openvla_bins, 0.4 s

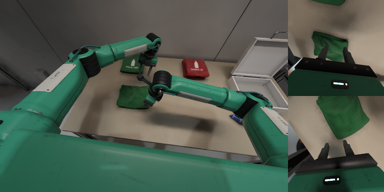R 23 26 631, -22 39 89, 42 -79 45, 48. L 2 -159 767, -23 68 69, 97 20 13, 50. Base. Head 8 55. Camera 1475, 0 -57 -82

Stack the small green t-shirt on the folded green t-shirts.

140 132 132 118 138 182 112 142 131 129 132 120 135 115 128 128 128 128 128
